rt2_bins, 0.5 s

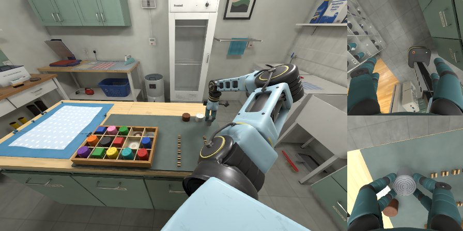R 217 -690 106, 0 0 -100, -35 94 0, 31, tips 19 -25 130, 19 23 130, -19 23 130, -19 -24 130. L 382 285 339, 0 0 -100, 0 -100 0, 112, tips 19 66 131, 19 -66 131, -19 -66 131, -19 66 131. Base. Head -57 38. Camera 98 -74 584, 42 -66 -62, -84 -54 0

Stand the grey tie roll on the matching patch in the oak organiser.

0 197 196 141 128 128 128 218 128 130 127 128 124 126 128 124 127 128 132 127 128 128 128 128 128 128 0 128 128 128 128 128 128 128 128 128 128 128 128 128 128 128 128 128
